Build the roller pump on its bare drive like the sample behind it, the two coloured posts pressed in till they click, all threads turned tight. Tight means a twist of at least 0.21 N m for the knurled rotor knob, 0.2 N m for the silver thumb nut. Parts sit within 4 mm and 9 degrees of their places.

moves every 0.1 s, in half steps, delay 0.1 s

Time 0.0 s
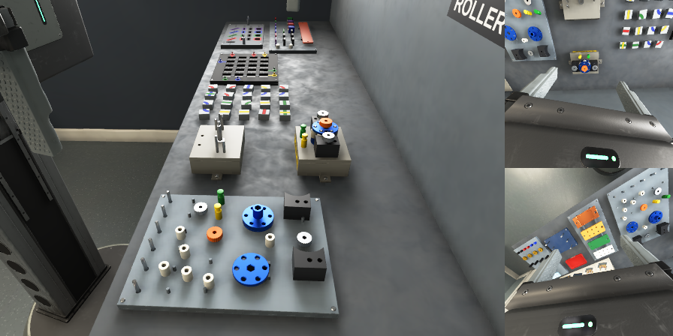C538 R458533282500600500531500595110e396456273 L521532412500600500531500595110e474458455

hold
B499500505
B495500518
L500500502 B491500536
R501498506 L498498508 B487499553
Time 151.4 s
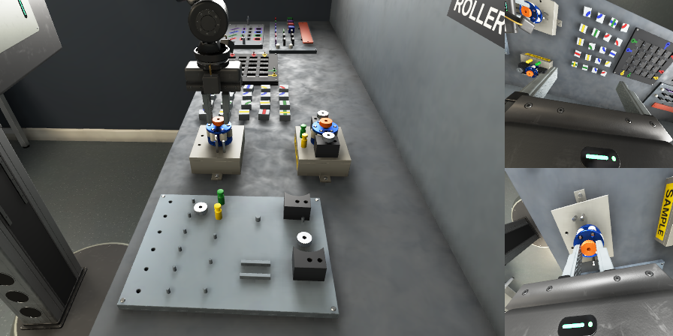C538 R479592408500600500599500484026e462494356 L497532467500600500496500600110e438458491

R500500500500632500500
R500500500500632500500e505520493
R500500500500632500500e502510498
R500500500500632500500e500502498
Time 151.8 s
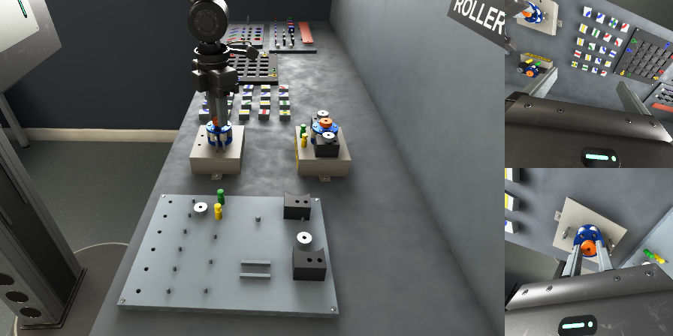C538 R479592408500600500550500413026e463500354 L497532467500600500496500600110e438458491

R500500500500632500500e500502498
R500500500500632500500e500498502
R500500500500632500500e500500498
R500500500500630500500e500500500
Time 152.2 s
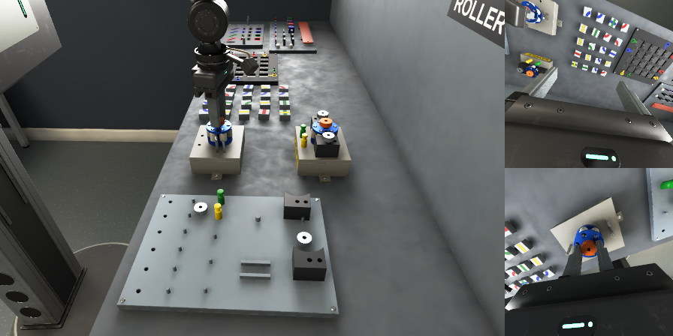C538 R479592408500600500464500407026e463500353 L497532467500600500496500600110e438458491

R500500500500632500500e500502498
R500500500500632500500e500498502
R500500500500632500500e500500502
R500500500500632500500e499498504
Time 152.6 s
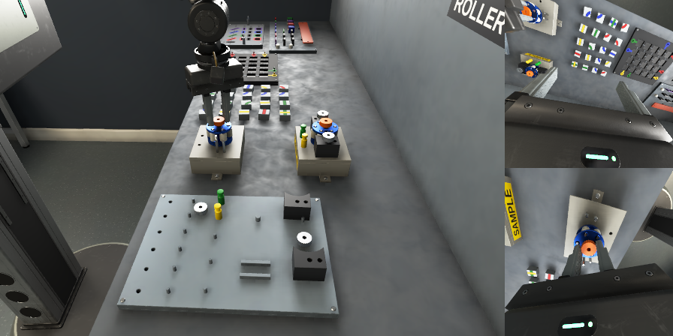C538 R479592408500600500405500469026e463500353 L497532467500600500496500600110e438458491

R500500500500632500500e500502500
R500500500500632500500e500500500
R500500500500634500500
R500500500500634500500e500500500
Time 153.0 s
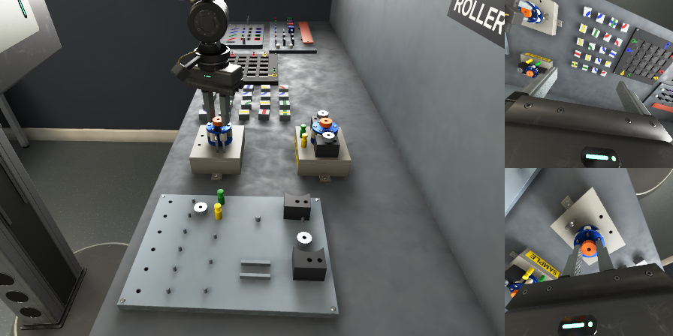C538 R479592408500600500416500555026e463500353 L497532467500600500496500600110e438458491

R500500500500606500500
R500500500500558500500
hold
R500500500500502500500
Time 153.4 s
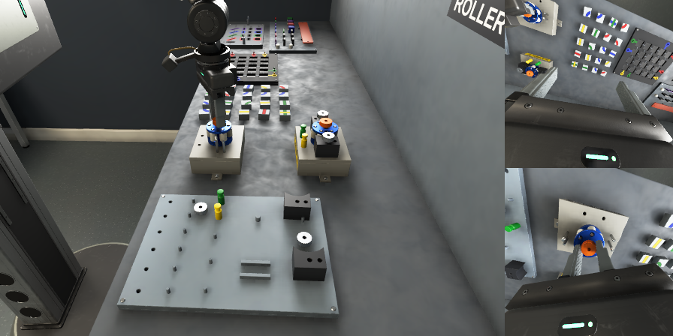C538 R479592408500600500461500592026e464501353 L496532467500600500496500600110e438458491

hold
R500500500500500500510
R500500500500500500507
hold
hold
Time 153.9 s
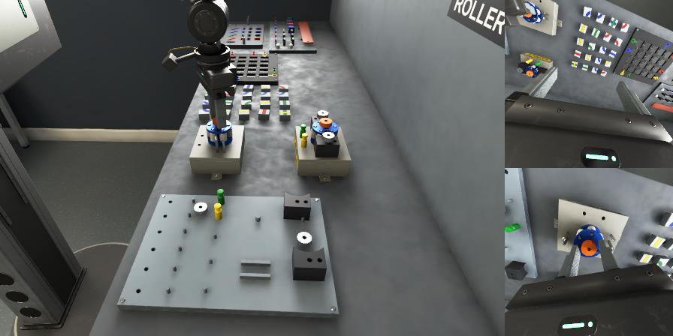C538 R479592408500600500461500592034e464501353 L497532467500600500496500600110e438458491

R500498500500492500500
R500498500500450500500
R500500500500404500500e494474509
R500500500500376500500
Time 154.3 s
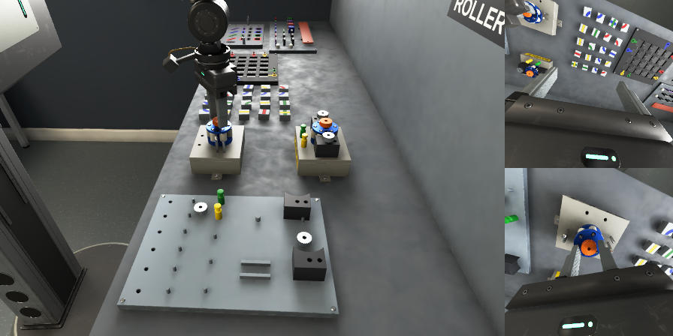C538 R479592408500600500443500582033e463501353 L497532467500600500496500600110e438458491

R500498500500370500500
R500498500500368500500e489466512
R500500500500368500500
R500500500500368500500
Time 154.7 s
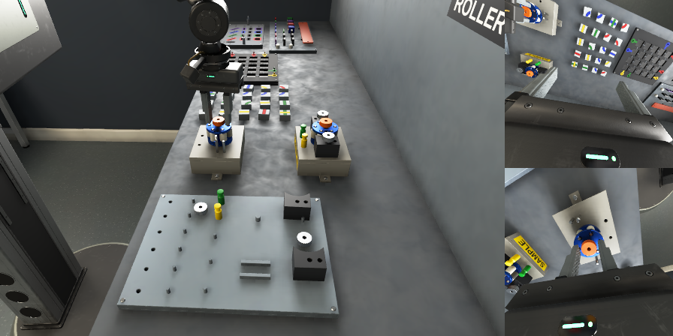C538 R480592408500600500400500509033e462495356 L497532467500600500496500600110e438458491

R498500500500368500500e487466516
R500498498500368500500
R500498498500368500500e492480511
R500500500500368500500
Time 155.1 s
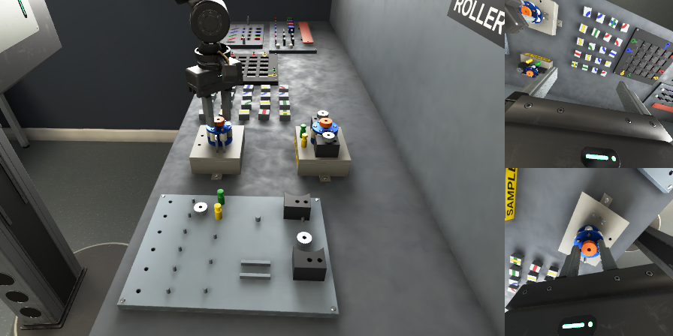C538 R480592408500600500430500428033e459488359 L497532467500600500496500600110e438458491

R500500500500368500500e498496500
R500500500502368500500e501502496
R498500500502370500500e503504494
R500500500500370500500e500500498
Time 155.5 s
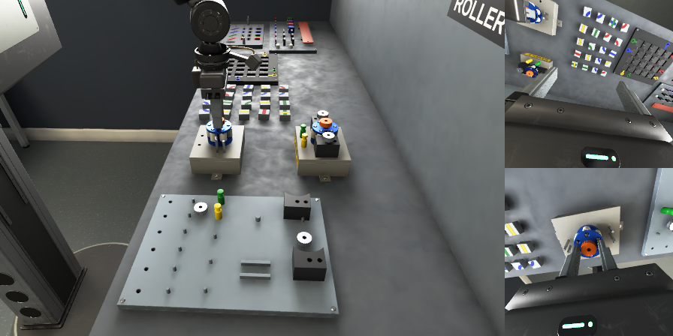C538 R480592408500600500512500401033e459487360 L497532467500600500496500600110e438458491

R500500500500368498500e500500500
R500500500500368500500e500500502
R500498500500368500500e500498500
R498500500500370500500e502504498
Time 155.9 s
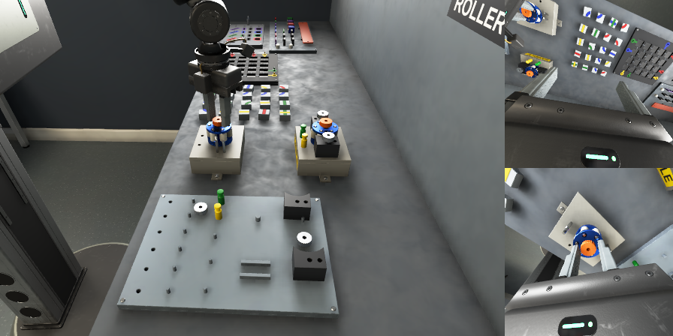C538 R480592408500600500585500447033e459487360 L497532467500600500496500600110e438458491

R498500500500370500500
R500500500500368500500e500500500
R500498500500366500500e500502498
R500500500500368500500
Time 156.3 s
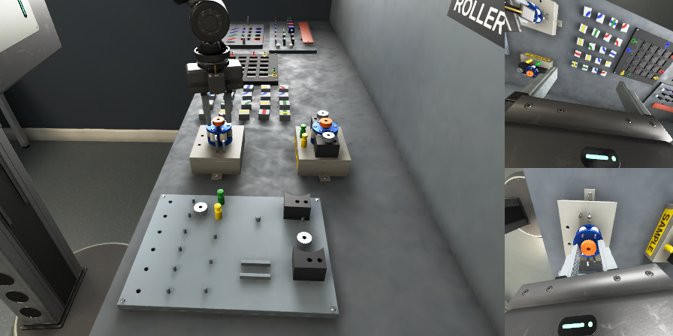C538 R479592408500600500595500532033e459486360 L497532467500600500496500600110e438458491

R500500500500378500500
R500500500500418500500
R498500500500462500500
hold
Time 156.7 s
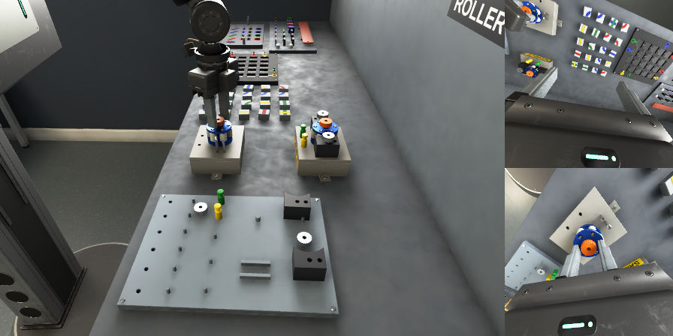C538 R479592408500600500552500585033e457485361 L497532467500600500496500600110e438458491

R500500500
hold
R500500500500500500467
hold
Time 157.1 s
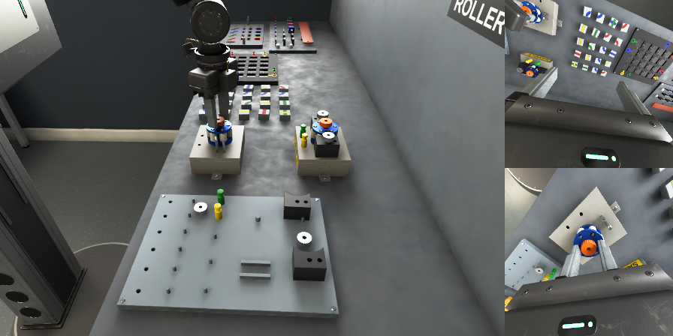C538 R479592408500600500551500586033e457485361 L497532467500600500496500600110e438458491

hold
hold
R500500500500526500500
R500500500500572500500
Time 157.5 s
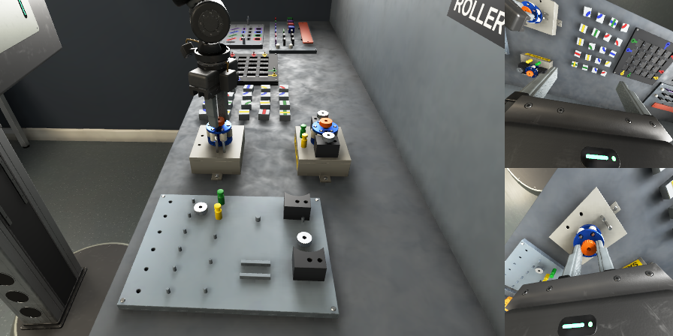C538 R479592408500600500552500585026e457485361 L497532467500600500496500600110e438458491

R500500500500610500500
R500498500500624500500
R500498500500626500500
R500498500500628500500
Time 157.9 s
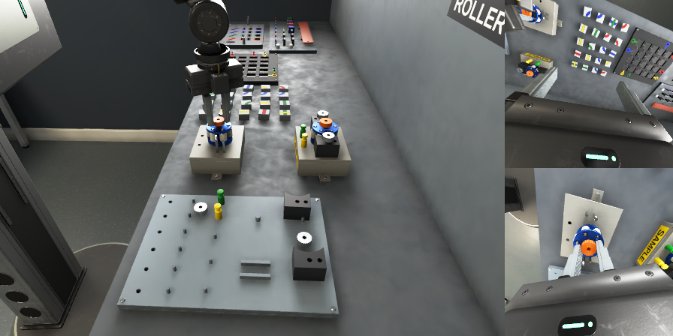C538 R479592408500600500595500531026e460489359 L497532467500600500496500600110e438458491

R500498500500630500500
R500498500502628500500
R500498500502628500500
R500498500500628500500
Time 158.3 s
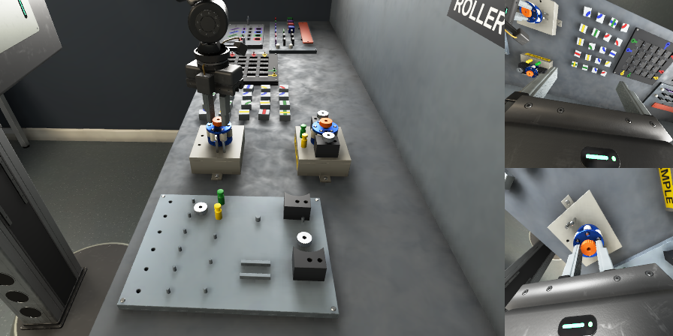C538 R479592408500600500585500448026e462495355 L497532467500600500496500600110e438458491

R502498500500628500500
R502498500500626500500e503510496
R502498500500628500500e501502496
R502498500500628500500e500496502
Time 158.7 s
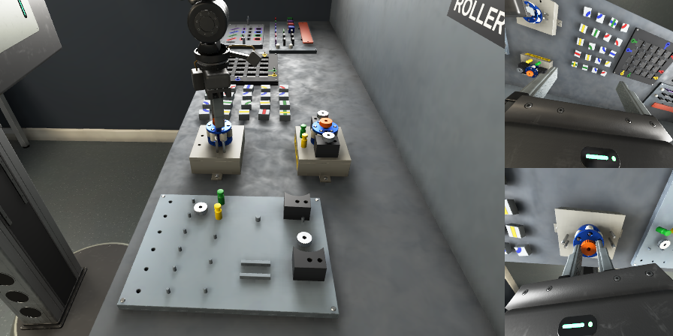C538 R479592408500600500516500401026e463501353 L496532467500600500496500600110e438458491

R502498500500628500500e500500500
R502498500500626500500e498492498
R502498498500626500500e500500502
R502498498500628500500e500498502
